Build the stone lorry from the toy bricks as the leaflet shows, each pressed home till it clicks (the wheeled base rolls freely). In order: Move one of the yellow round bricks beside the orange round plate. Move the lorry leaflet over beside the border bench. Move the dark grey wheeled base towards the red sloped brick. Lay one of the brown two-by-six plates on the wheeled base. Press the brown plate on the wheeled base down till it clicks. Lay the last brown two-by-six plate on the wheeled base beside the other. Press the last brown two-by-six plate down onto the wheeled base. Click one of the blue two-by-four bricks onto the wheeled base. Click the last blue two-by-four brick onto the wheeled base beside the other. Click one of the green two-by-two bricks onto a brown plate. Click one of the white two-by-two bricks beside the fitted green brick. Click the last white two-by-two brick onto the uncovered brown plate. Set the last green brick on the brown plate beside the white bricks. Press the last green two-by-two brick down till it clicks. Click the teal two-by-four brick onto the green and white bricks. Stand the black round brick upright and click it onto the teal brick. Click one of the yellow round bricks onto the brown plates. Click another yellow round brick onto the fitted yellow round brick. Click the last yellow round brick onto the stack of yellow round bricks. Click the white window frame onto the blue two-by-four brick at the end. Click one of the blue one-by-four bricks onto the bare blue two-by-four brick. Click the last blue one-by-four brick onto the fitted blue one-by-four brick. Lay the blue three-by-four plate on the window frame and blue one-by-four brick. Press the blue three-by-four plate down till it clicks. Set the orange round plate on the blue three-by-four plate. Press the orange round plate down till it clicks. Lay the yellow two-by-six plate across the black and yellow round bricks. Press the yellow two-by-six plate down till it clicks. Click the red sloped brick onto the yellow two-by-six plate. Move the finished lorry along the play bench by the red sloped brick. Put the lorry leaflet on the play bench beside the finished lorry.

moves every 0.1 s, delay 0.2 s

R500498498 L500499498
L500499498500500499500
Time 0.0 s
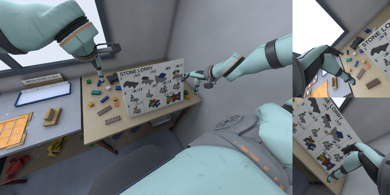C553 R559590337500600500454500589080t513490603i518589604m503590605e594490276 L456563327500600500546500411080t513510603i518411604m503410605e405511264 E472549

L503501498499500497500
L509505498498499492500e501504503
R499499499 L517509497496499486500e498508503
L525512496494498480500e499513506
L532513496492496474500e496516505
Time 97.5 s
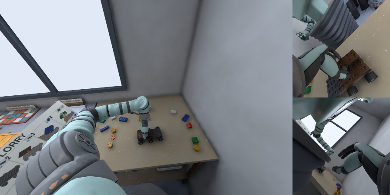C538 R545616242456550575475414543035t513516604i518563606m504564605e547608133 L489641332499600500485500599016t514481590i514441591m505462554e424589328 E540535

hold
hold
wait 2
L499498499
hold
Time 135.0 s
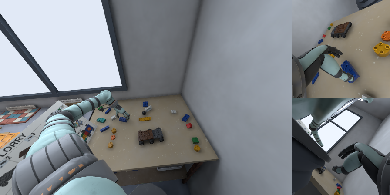C538 R545616242457550575475414543035t513516604i518563606m504564605e548608134 L446644372501600499404501528072t513503604i520418605m505418605e403580316 E540535

hold
hold
hold
hold
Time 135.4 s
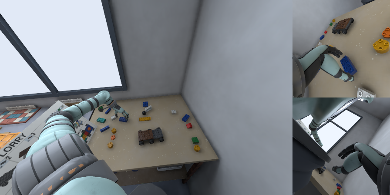C538 R545616242456550575475414543035t513516604i518563606m504564605e547608134 L445645373500600500403500523072t513503604i520418605m505418605e402580316 E540535

hold
L502498499
hold
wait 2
L503499501
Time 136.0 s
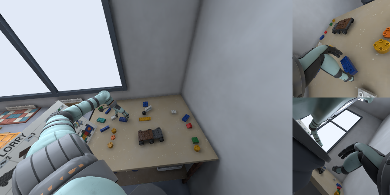C538 R545616242456550575475414543035t513516604i518563606m504564605e547608134 L445645373500600500403500523072t513503604i520418605m505418605e402580316 E540535

L505502502500501500500
L504507502
L502511501
L501511499
L500507499
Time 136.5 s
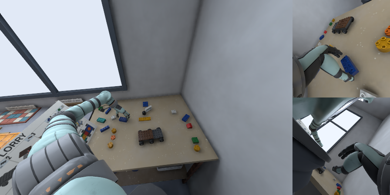C538 R545616242457550575475414543035t513516604i518563606m504564605e547608134 L446647374500600500403500524072t513503604i520418605m505418605e404582317 E540535

L500502499
hold
hold
Lt500494500i500506500m500505500
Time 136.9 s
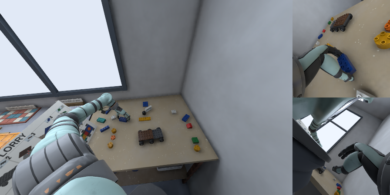C538 R545616242456550575475414543035t513516604i518563606m504564605e548608134 L446651374500600500403500524072t513503604i520418605m505418605e406585317 E540535

hold
Lt500495500i500506500m500505500
Lt500495500i500506500m500505500
Lt500499500i500501500m500505500
Lm500505500
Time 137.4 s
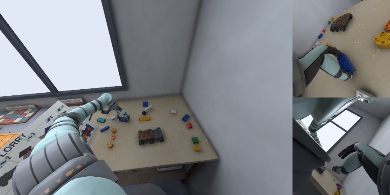C538 R545616242456550575475414543035t513516604i518563606m504564605e547608134 L446651374500600500403500524063t513498604i520423605m505422605e406585317 E540535

Lt500488500i500506500
Lt501475498i499512500m500509499
Lt501466495i499517499m500514497
hold
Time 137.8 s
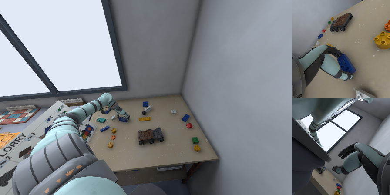C538 R545616242456550575475414543035t513516604i518563606m504564605e547608134 L446651374500600500403500524059t513497604i520425605m505425606e406585317 E540535

Lt502467494i499518499m500516497
hold
hold
L501493499
L502487498500501500500
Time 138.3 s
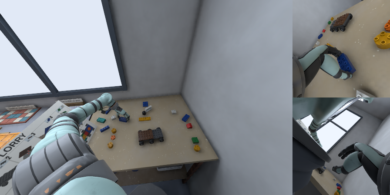C538 R545616242456550575475414543035t513516604i518563606m504564605e547608134 L446651374500600500403500524057t513496604i520426605m505425605e406585317 E540535

L510481493500505500500
L520478487500511500500
L531480481500517500500
L539485477499521500500
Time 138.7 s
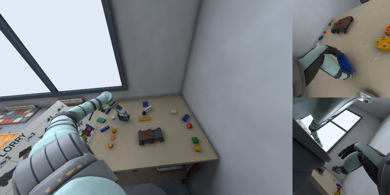C538 R545616242456550575475414543035t513516604i518563606m504564605e548608133 L448646373500600500404500527057t513496604i520426605m505425605e405582317 E540535

L542487475499523500500
L543488474500524499500
L543490474500524499500
L543492474500524500500
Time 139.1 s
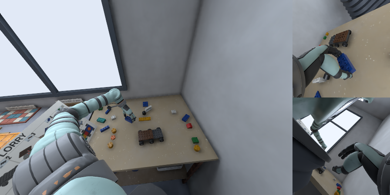C538 R545616242457550575475414543035t513516604i518563606m504564605e548608134 L461640365499600500414499551057t513496604i520426605m505425605e407580321 E540535

L543493473499524500500
L544495473499524499500
L543497474500524499500
L542498474500523500500
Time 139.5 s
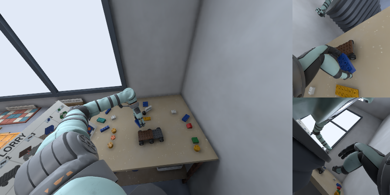C538 R545616242457550575475414543035t513516604i518563606m504564605e547608134 L482637352499600500442499581057t513496604i520426605m505425605e417583327 E540535

L539498476500521500500
L533499480500518499500t504467494
L521502487500512499500
L509505493500506500500
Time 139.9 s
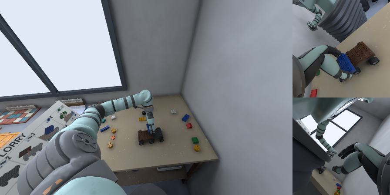C538 R545616242456550575475414543035t513516604i518563606m504564605e547608133 L499636342500600500470500595057t513496604i520426605m505425605e433587333 E540535

L502503497
hold
hold
hold
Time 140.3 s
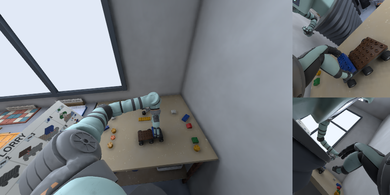C538 R545616242456550575475414543035t513516604i518563606m504564605e547608134 L506638338500600500485500599057t514496605i520426605m505425605e440589334 E540535

hold
Lt501467494
hold
L498499499
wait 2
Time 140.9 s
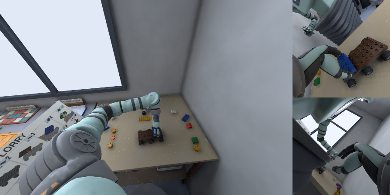C538 R545616242456550575475414543035t513516604i518563606m504564605e547608134 L506638338500600500485500599057t514496604i520426605m505425605e440589334 E540535

hold
L500500499
L500503498500501500500
L500505498
L500505499
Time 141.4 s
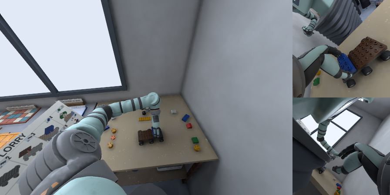C538 R545616242456550575475414543035t513516604i518563606m504564605e547608134 L506639338500600500485500599057t514496604i520426605m505425605e440590333 E540535

L499504499
L499504499
L499505499
L499506499
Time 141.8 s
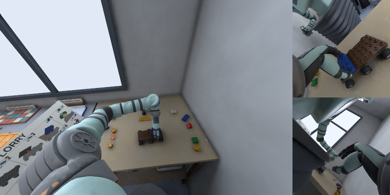C538 R545616242456550575475414543035t513516604i518563606m504564605e547608134 L506641337500600500486500599057t514496604i520426605m505425605e440591333 E540535

L499509499
L499511500
L499513500
L499514500499500501500
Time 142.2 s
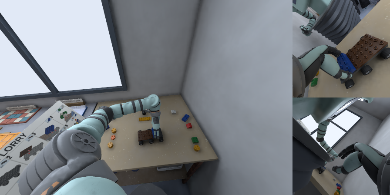C538 R545616242456550575475413543035t513516604i518563606m504564605e547608134 L507642338500600501486500599057t514496604i520426605m505426605e441592333 E540535

hold
L499508500
hold
hold
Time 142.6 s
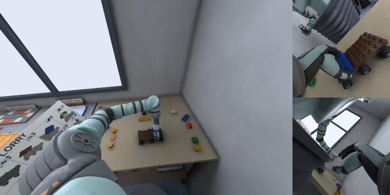C538 R545616242456550575475413543035t513516604i518563606m504564605e547608134 L507645338500600500486500599057t514496604i520427605m505426604e442593332 E540535

L498504500t502467493i499520498m500515497
hold
hold
L499501500
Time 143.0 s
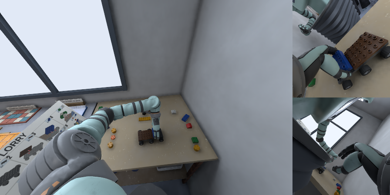C538 R545616242456550575475413543035t513516604i518563606m504564605e547608134 L507645338500600500486500599051t513493604i520428605m505430604e442593332 E540535

L499499499
L500499500
L500499500
hold
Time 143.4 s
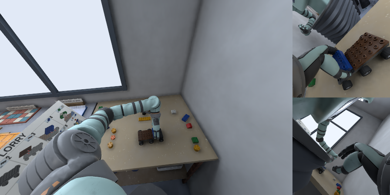C538 R545616242456550575475414543035t513516604i518563606m504564605e547608134 L507645337500600500486500599050t513492604i521428605m505430604e441593332 E540535

hold
hold
hold
L499498499
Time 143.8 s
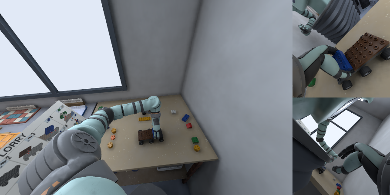C538 R545616242456550575475414543035t513516604i518563606m504564605e547608134 L507645337499600500486500599050t512492604i521428605m506430604e441593332 E540535

L500497499t504467493
L500497501500499500500
L501498502500497500500
hold
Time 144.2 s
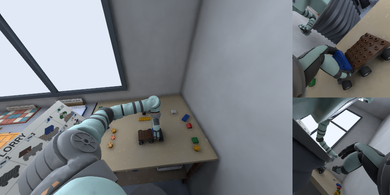C538 R545616242456550575475414543035t513516604i518563606m504564605e547608134 L507644337499600500486500599050t512492604i521428605m506430604e441593332 E540535

Lt503475496i498514499m499510498
Lt501491500i499505500m500503500
Lt500501500i500499500m500499500
Lt500501500m500498500
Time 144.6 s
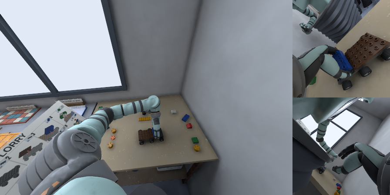C538 R545616242456550575475414543035t513516604i518563606m504564605e547608133 L507644338499600500483500599050t512493604i521428605m506431604e441593332 E540535

Lt500501500i500499500m500497500
hold
Lt500502500i500498500m500497500
Li500498500
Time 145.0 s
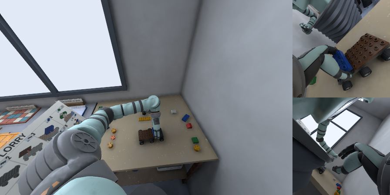C538 R545616242456550575475414543035t513516604i518563606m504564605e547608134 L507644338499600500483500599056t512496604i521426605m506428605e441593332 E540535

L499498499t501504499i500496500m500497500
Lt500502500i500498500m500499500
Lt500502500m500498500
Lt500500501i499501501m500498501
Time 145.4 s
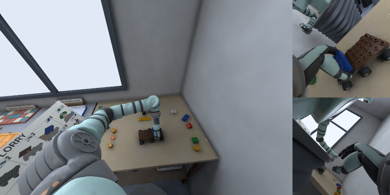C538 R545616242456550575475414543035t513516604i518563606m504564605e547608134 L507644338499600500483500599061t513498604i521422605m506425605e441593332 E540535

Lt500501501i499500501m500497501
Lt500501500i499499500m500497500
Lt500502500i500498500m500497500
Li500498500
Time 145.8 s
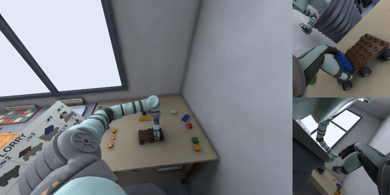C538 R545616242456550575475414543035t513516604i518563606m504564605e547608134 L507644338499600500483500599064t512500605i520422605m506423605e441593332 E540535

Lt500502500i500497500m500497500
Lt500503500m500497500
Li500498500
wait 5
L500496500
L500493500500501499500
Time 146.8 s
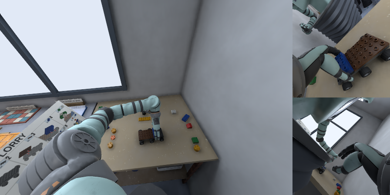C538 R545616242456550575475414543035t513516604i518563606m504564605e547608134 L507644338499600500483500599073t512504604i520418605m506418605e441593332 E540535

L499492500500502499500
L499492500500503500500
hold
L500497499
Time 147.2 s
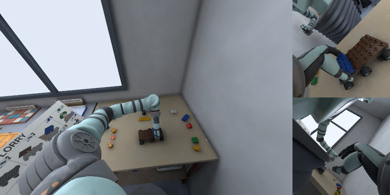C538 R545616242456550575475414543035t513516604i518563606m504564605e547608134 L507642338500600500485500599073t512504604i520418605m506418605e441592332 E540535

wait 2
Lt500497500i500503500m499503500
Lt500495500i500505500m499505500
Li500505500m500505500
Lt500495500i500505500m500505500
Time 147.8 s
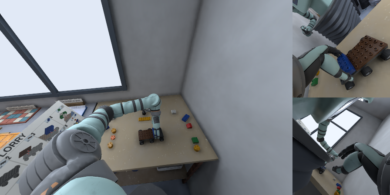C538 R545616242456550575475414543035t513516604i518563606m504564605e547608134 L507641338500600500486500599070t512502605i520419605m505419605e441591333 E540535

Lt500495500i500505500m500505500
Lt500495500i500505500m500505500
Lt500497500i500501500m500501500
Lt501490500i500504500m500503499
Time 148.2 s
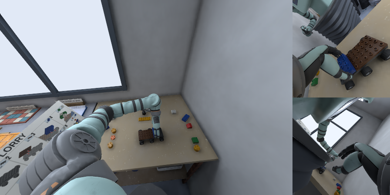C538 R545616242456550575475414543035t513516604i518563606m504564605e547608134 L507641338500600500486500599061t512498604i520425605m505425605e441591333 E540535

Lt501483500i499507500m500506499
Lt501482500i499508500m500508499
Lt501481499i499510500m500510499
hold
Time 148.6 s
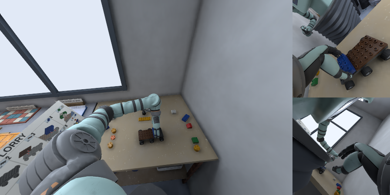C538 R545616242456550575475414543035t513516604i518563606m504564605e547608134 L507641338500600500486500599059t513497604i520425605m505425605e441591333 E540535

hold
L499497499t500482499
L499495499
L500496500500499500500
L500498501
hold
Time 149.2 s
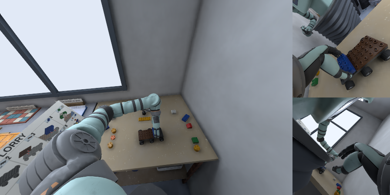C538 R545616242456550575475414543035t513516604i518563606m504564605e547608134 L507641338500600500486500599058t513496605i520425605m505425605e441590333 E540535

L500499499
L500501499
L499502499
hold
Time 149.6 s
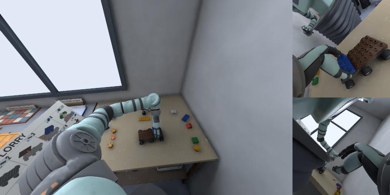C538 R545616242456550575475414543035t513516604i518563606m504564605e547608134 L507641338500600499485501599058t513496605i520425605m505425605e441590333 E540535

hold
hold
hold
hold
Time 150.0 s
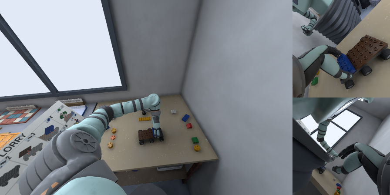C538 R545616242456550575475414543035t513516604i518563606m504564605e547608134 L507642338500600499485500599058t512496605i520425605m505425605e441591333 E540535

L500497499
L500495499
L499496499499500499500
hold
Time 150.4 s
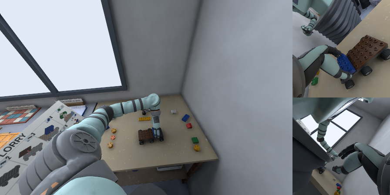C538 R545616242456550575475414543035t513516604i518563606m504564605e547608134 L507641338500600500485500599058t512496605i520425605m505425605e441591333 E540535

L499499500500500499500
L499499500
L499500499
L500501499
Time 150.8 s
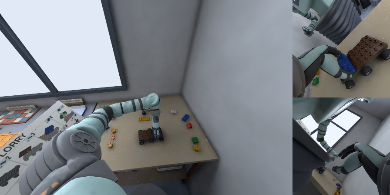C538 R545616242456550575475414543035t513516604i518563606m504564605e547608134 L507641338501600499485501599058t512496605i520425605m505425605e441591333 E540535

hold
hold
L499499499
hold
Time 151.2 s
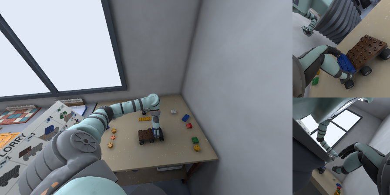C538 R545616242456550575475414543035t513516604i518563606m504564605e547608134 L507642338501600499485501599058t512496605i520425605m505425605e441591333 E540535

hold
hold
hold
Lt501479498i500511500m500511499
